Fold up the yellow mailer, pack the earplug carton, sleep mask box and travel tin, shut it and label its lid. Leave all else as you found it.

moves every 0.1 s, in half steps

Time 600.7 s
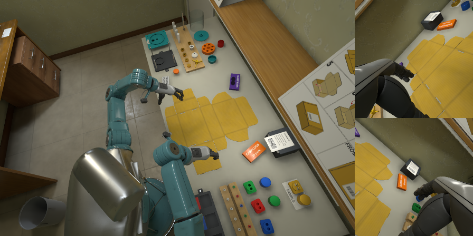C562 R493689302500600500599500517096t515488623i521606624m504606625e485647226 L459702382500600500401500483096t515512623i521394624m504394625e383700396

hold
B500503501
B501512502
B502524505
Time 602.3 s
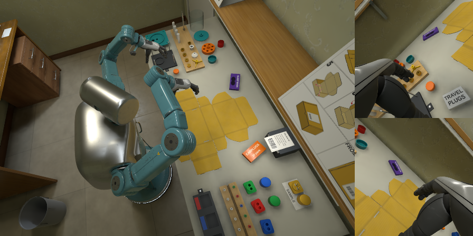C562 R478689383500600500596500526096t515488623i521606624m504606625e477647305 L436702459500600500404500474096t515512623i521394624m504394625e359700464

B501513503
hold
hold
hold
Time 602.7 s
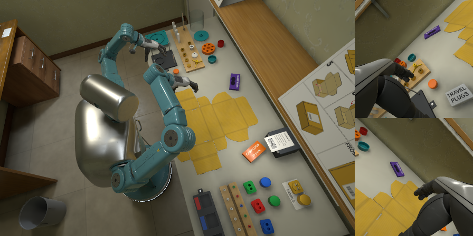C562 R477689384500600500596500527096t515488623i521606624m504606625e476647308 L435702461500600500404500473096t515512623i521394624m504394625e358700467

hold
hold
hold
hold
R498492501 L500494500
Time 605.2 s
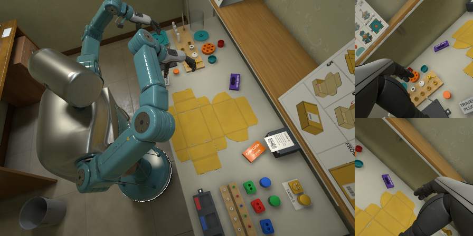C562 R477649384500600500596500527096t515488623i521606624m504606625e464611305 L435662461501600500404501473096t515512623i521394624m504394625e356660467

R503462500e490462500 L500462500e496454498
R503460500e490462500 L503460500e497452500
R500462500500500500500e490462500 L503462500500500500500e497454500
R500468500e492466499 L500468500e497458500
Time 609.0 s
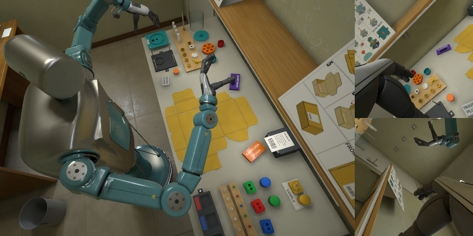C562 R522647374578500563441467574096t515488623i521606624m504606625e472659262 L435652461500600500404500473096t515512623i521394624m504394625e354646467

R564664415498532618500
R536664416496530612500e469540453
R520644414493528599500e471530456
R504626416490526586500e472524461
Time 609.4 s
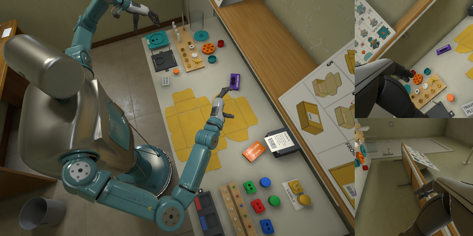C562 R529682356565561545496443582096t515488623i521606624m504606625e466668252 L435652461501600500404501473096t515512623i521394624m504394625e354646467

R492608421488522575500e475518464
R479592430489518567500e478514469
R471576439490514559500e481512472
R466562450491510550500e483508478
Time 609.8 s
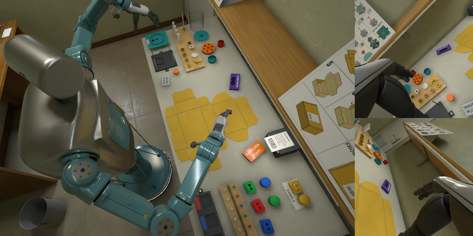C562 R523701341535588533530456585096t515488623i521606624m504606625e461671245 L435652461500600500404500473096t515512623i521394624m504394625e354646467

R467546460493508541500e487506483
R471534469494506532500e489504486
R480524477496504524500
R487514487498502514500
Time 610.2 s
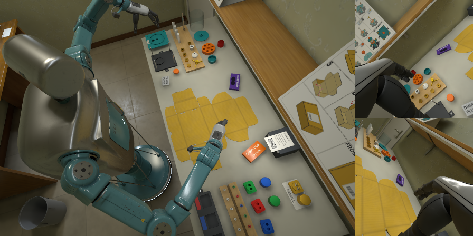C562 R516708335516594529542467584096t515488623i521606624m504606625e458672242 L435652461500600500404500473096t515512623i521394624m504394625e354646467

hold
hold
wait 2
L503504500
L508510501497502500500
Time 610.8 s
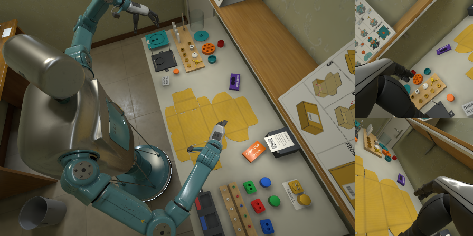C562 R516709334515594529542467584096t515488623i521606624m504606625e458672241 L435652461501600500404500473096t515512623i521394624m504394625e354646467

L517520502493506498500e504514499
L524528502492508496500e512526499
L533536500491510495500e513532497
L542546498488510494500e518534497
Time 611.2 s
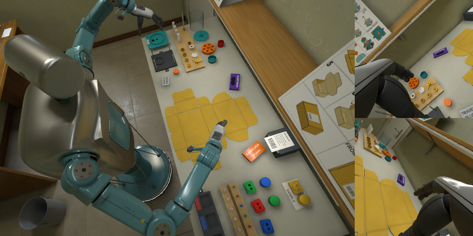C562 R516709335515594529542467584096t515488623i521606624m504606625e458672241 L440657461503600494402501478096t515512623i521394624m504394625e356650466

L551556494485512491500e521540494
L559562488487516490500e525544493
L565568480487518490500e531546491
L572572469487520487500e540548489
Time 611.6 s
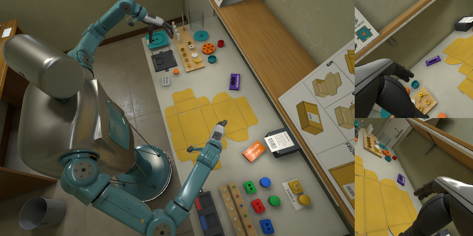C562 R516709335515594529542467584096t515488623i521606624m504606625e458672241 L452670458507598484401505489096t515512623i521394624m504394625e361658465

L579576459489520486500e543548487
L584578448492522486500e549546485
L585576437493524485500e555542483
L585576427496524485500e557536482
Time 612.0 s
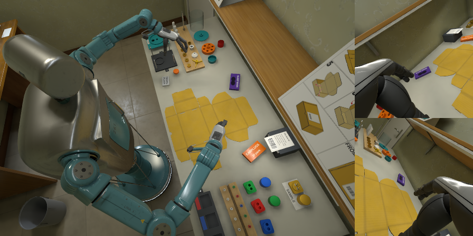C562 R516709335515594529542467584096t515488623i521606624m504606625e458672241 L470686447513596475401515505096t515512623i521394624m504394625e372668462

L582574419501524484500e560530479
L577568413503526485500e561526478
L571562409506526485500e561520478
L564556410509526485500e558514478
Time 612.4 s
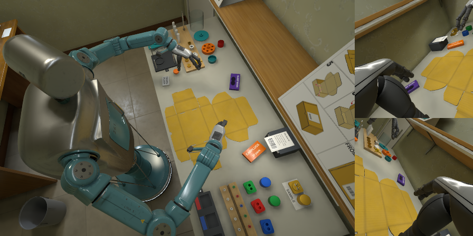C562 R516709335515594529542467584096t515488623i521606624m504606625e458672241 L486701429518595474406524523096t515512623i521394624m504394625e385673457

L555550414511524484500e554508478
L546544422512522486500e550506479
L539538429510520487500e545502480
L531530438511518489500e539500482
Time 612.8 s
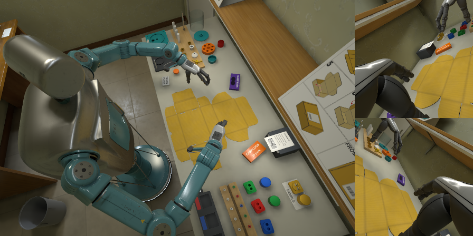C562 R516709335515594529542467584096t515488623i521606624m504606625e458672241 L497710412523595478414530541096t515512623i521394624m504394625e397675453

L523524452510514490500e532498486
L516520462508512491500e524498489
L512512473505508494500e518496491
L506508485503504498500
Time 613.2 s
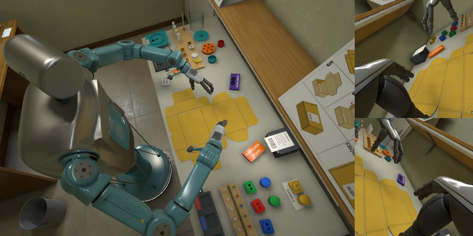C562 R516709335515594529542467584096t515488623i521606624m504606625e458672241 L501715403527595482420533550096t515512623i521394624m504394625e402674450

L502502496502502499500
hold
L500500500
hold
hold
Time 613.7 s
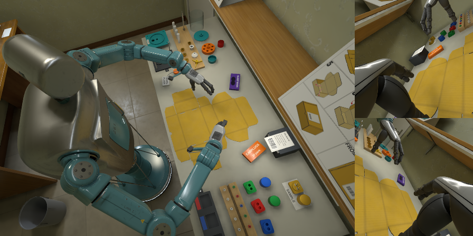C562 R516709335515594529542467584096t515488623i521606624m504606625e458672241 L501715403527595482420533551096t515512623i521394624m504394625e402674450

R516530501 L513532510
R531560501498500501500 L526564520
R538576503 L530580522
R538574503 L526574520
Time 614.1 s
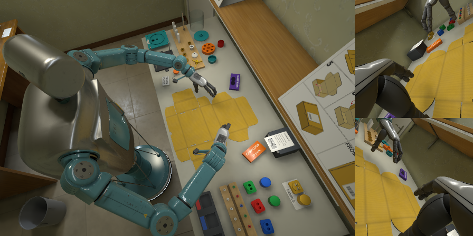C562 R522721335514595529543468585096t515488623i521606624m504606625e459675246 L506728406527595482420533551096t515512623i521394624m504394625e405678445

R534572501 L514566512
R527568499500500500500 L505556506
R517562499 L501544502
R507552499 L500534500
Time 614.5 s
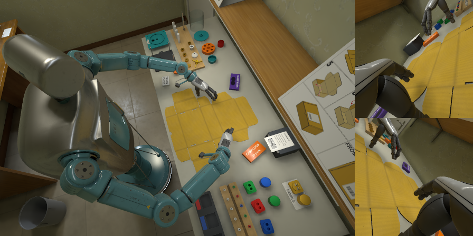C562 R527734335514595529542468585096t515488623i521606624m504606625e459681254 L507738408527594482420533551096t515512623i521394624m504394625e408683439

R503542500 L500518500
R500532500
R500520503
hold
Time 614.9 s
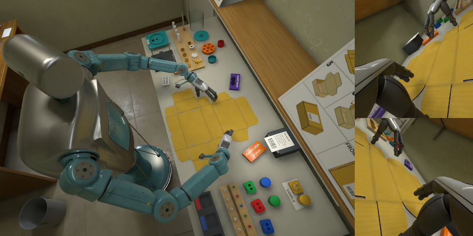C562 R527739335514595529543468585096t515487623i521606624m504606625e458683258 L507739408527595482420532551096t515512623i521394624m504394625e408683438

hold
R491504502 L494504492500500500500
R479500506 L485502484
R466500501 L473502481
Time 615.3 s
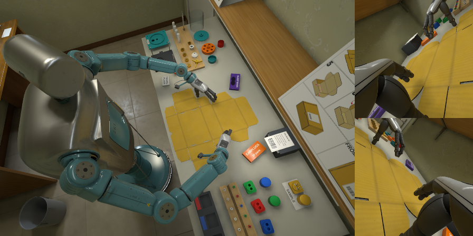C562 R524739336514595528543469585096t514487623i521606624m504606625e457683257 L506739406527595483420532551096t514512623i521394624m504394625e407683439

R459500493 L462500484t502500500
R459500489t502501500 L456502486e465496530
R457500490 L456502486
R457500490t502500500 L457502487t502501500
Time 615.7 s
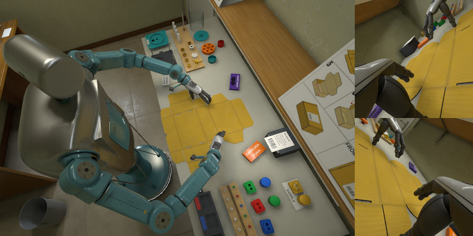C562 R516739334514595528543468585096t515489623i521606624m504606625e454684249 L497739403527595483420532551096t514511623i521394624m504394625e401683444

R460500488t502499500e484494467 L459502489t503501500
R474500492e491494479 L473502491t503501500
Rt501499500
Rt500499500 Lt502501500
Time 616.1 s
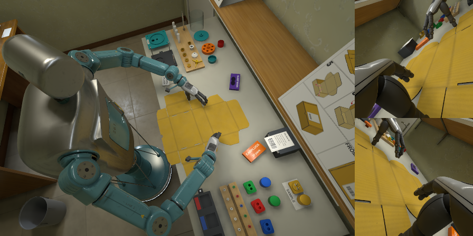C562 R511739333514595529543468585096t516488623i521606624m504606625e452683245 L493739402527595483420532551096t515512623i521394624m504394625e396683446

hold
hold
R504462499 L501464504
R501430502500498500500 L500426510494496505500
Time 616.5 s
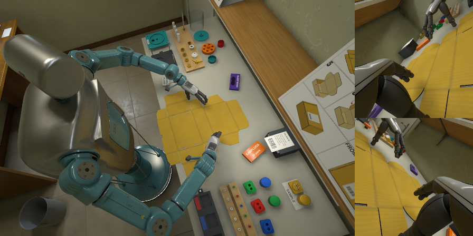C562 R512734333514595529542468585096t516488623i521606624m504606625e452682244 L493734402527595482420532551096t517513623i521394624m504394625e396682447

R466434509499488496500 L483414521471486525500t499500500
R423464519498478494500 L460432531448478548500
R397488527495472494500 L448444538434472561500
R389500530495472494500 L445450540429470565500
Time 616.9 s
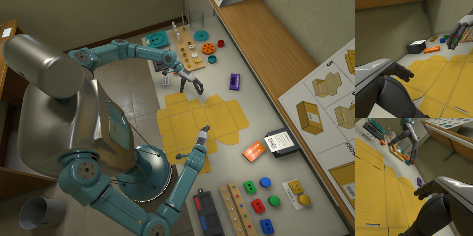C562 R496727337514595528527469591096t516488623i521606624m504606625e451680239 L483720408500587450405515527096t516513623i521394624m504394625e392675454

R388508528495470494500 L446452542427468566500
R387508527495470494500 L450450544426468568500
R388506526495470494500 L455448550426468568500
R386506525495470494500 L460448553427468566500
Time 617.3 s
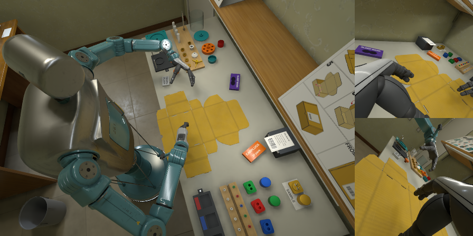C562 R472729342513595528505471596096t516488623i521606624m504606625e447683237 L473708416484544412403475505096t516513623i521394624m504394625e387672457

R387506524495470494500 L469454554427468566500e483488511
R387508524495470494500 L482466549429470568500e494494505
R389508523495470494500 L515488536431472571500e527510489
R395506521496472495500 L548514516432474575500
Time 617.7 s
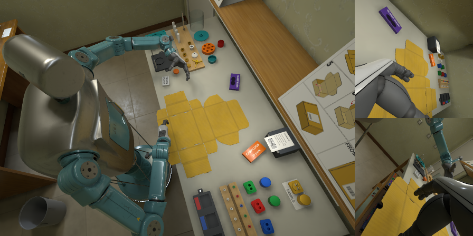C562 R448730347512596527483475595096t516487623i521606624m504606625e444688240 L473701425497488401426433510096t516513623i521394624m504394625e386672458

R433504511498484497500 L570534506435474576500
L572542502441476571500e587538435
L547530502463484547500e559526452
L517512499485494519500e523510480
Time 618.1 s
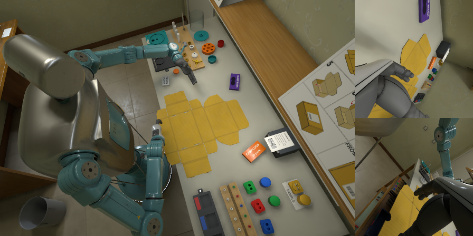C562 R443731348512596527479476595096t516487623i521606624m504606625e442690241 L485706425521458412456415530096t516513623i521394624m504394625e402678447

hold
hold
hold
R500500500
R500500500500498500500 Lt514497500i501491496m500490498
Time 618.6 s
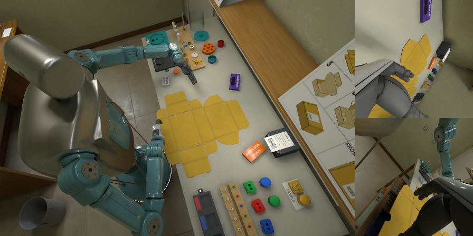C562 R443731348512596527479476595096t516487623i521606624m504606625e442690241 L485706426521458412456415530096t516513623i521394624m504394625e402679447

Lt519498500i501488495m500486497
Li501489495m500487497
R500500500 Lt511500499i501491495m500491498
Lt513500498i501495497
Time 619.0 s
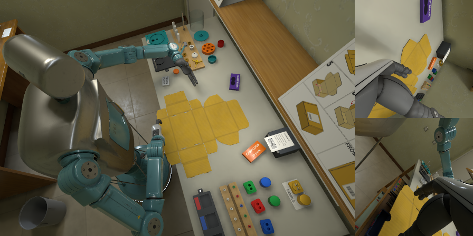C562 R443731348511596527478476595096t516487623i521606624m504606625e442690242 L485706426521458412456415530096t535511623i522383619m504379622e402679447

Lt515499497
Lt516499496
Lt516499495
Lt515499495
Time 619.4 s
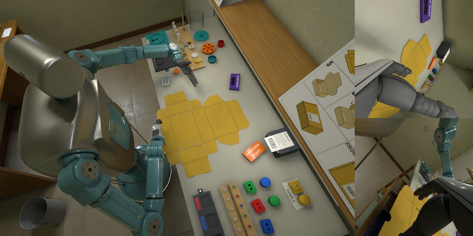C562 R443731348511596527478476595096t516487623i521606624m504606625e442690242 L485706426521458412456415529096t555510618i523384620m504376622e402679447

Lt515498494
Lt515498493
Lt515498492
Lt515497491
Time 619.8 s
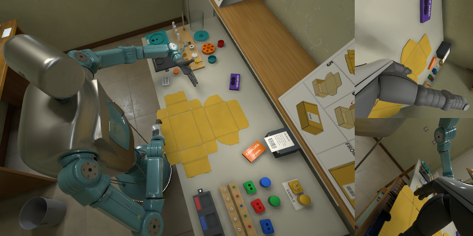C562 R443731348511596527478476595096t516487623i521606624m504606625e442690242 L485706426521458412456415529096t574508610i523384620m504376622e402679447

Lt514496490
R500512500 Lt514496490
R498534501 Lt512496491
R497546500 Lt510497491
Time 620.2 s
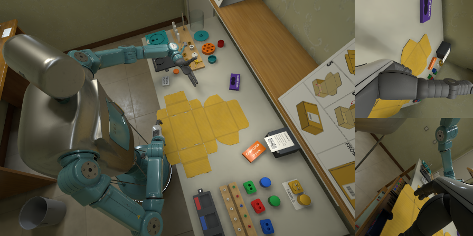C562 R443734349511596527478476595096t516487623i521606624m504606625e442690242 L485706426521458412456415529096t592503597i523384620m504376622e402679447

R497542500 Lt511495489
R500532500 Lt511495488
R498526501 Lt510495489
R500524500t499500500 Lt509494487
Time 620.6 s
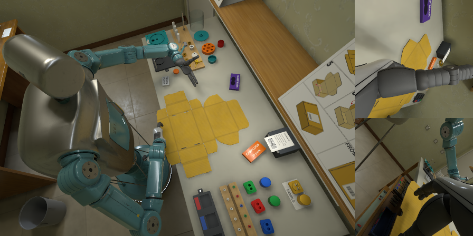C562 R442741349512596527478476595096t516487623i521606624m504606625e440692242 L485706426521458412456415529096t605497583i523384620m504376622e402678447

R500528500 Lt509494486
R502524499t500502501 Lt509494486
hold
R502506499t502502501
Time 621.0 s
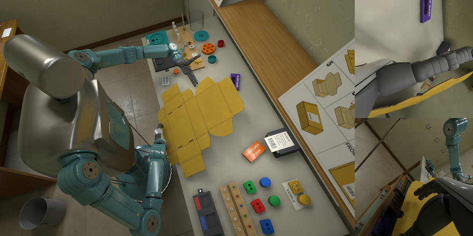C562 R442745349512596526478477595096t515487623i521606624m504606625e439693243 L485706426521458412456415529095t615490567i523384620m504376622e402679447

hold
hold
hold
hold
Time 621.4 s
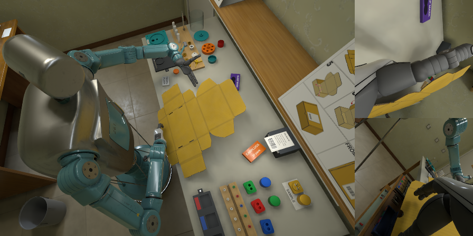C562 R442744349512596526478477595096t516488623i521606624m504606625e439693243 L485706426521458412456415529094t616489566i523384620m504376622e402679447

hold
L513480475502504499500
L525464450500510497500
L527472434502510496500
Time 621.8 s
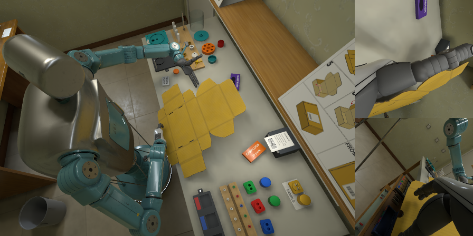C562 R442744349512596526478477595096t516487623i521606624m504606625e439693243 L487702421518459411456415531094t616489566i523384620m504376622e403678447

L523492429501506494500
L518504425501504494500
R502498499 L518506425501504494500
R506476501t500502501 L520506424502506493500
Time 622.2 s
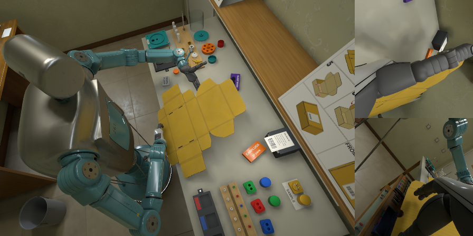C562 R442744349512596526478477595096t516488623i521606624m504606625e439693243 L491701405512459410454417532094t616489566i523384620m504376622e405681443

R514450505502500499500 L519506430502506493500
R527438515500502487500t499500500 L511502456i500493496
R538444526496504472500 L503502485i500492495
R551464544493506452500t500498500 Li500492495
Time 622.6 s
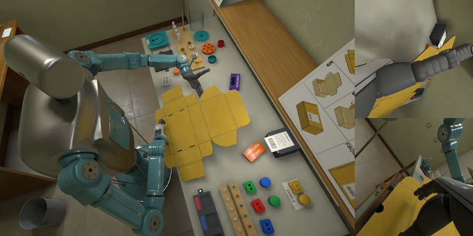C562 R448733351521594525477480595096t515489623i521606624m504606625e442692245 L494702395509459409453418532096t616489566i523378617m504376622e407683439

R563488555491508436500t500499500 L500500500i501492495
R564510554493510435500 Li501494496
R553524545494510444500 Li500503502m500501500
R530540525496504465500 Li500507505m500502501
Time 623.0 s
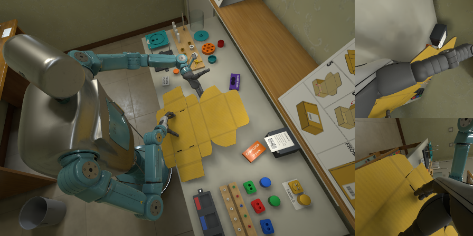C562 R462733362560578518478495597096t515488623i521606624m504606625e439700258 L494702395509459409453418532096t616489566i523373613m504376621e407683439

R510552510 Lm501503501
R503552500 Li500505503m501504501
R499548498 Li500506503m501506502
R500548497 Li500504502m501510504
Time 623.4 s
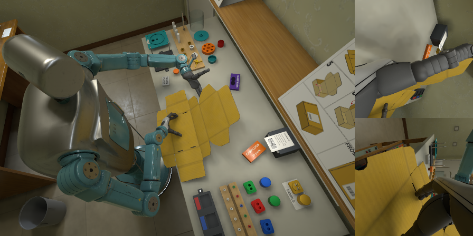C562 R463741363565574517478497597096t511487622i518606624m504606625e435702260 L494703395509460409453418532096t616489566i523382619m505374620e407683439

R498546497498500501500t506502501 Li500497498m500511505
R496534495t507502501i504500500 Li500492496m499511505
Rt508502501 Li500493496
R499520496t510502502 Li500497498m498503501
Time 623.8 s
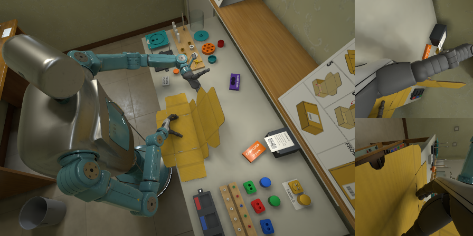C562 R463744363566573518478496597096t510487622i517606624m504606625e434703260 L494702395509460409452418532093t616489566i523380617m505382624e407683439

Rt511503502i506499501 Lm497497499
Rt512503502 Lm497492496
Rt513503502i507499501 Lm498489494
Rt513504502 Lm498490494
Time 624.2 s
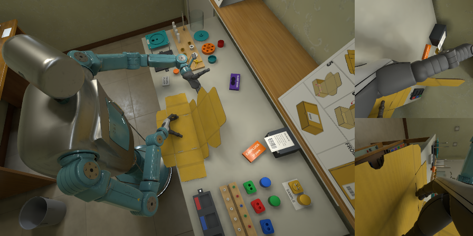C562 R464744363566573518478496597096t511486622i518606624m504606625e434703260 L494702395509459409452418532096t616489566i523380617m503374620e407683439

Rt514504502i508499501 Lm499494497
Rt515505502 Lm500502502
Rt515505501i508499500 Lm501511506
Rt515505501i508499500
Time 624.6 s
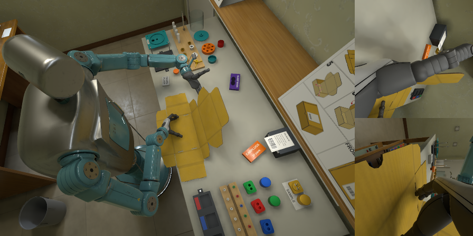C562 R464744363566573518478496597096t512486622i520606624m504606625e434703260 L494702395509459409452418532096t616489566i523380617m504370619e407683439

Rt515506502i508499501
R495524494t516507502i508498501
Rt517507502
Rt516507502
Rt517508502
hold
Ri507497501
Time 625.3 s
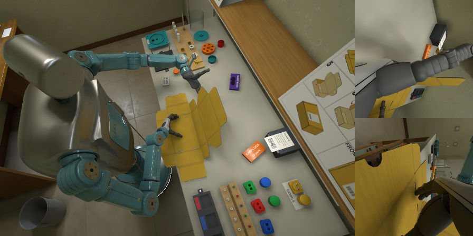C562 R464744363566573518478497597096t514486622i521607624m504606625e434703260 L494702395509460409453418532096t616489566i523380617m504375621e407683439

Rt516509503i507496501
Rt515509503i507494502
Ri506493502
Rt514510503i506492502 L499502498500502497500
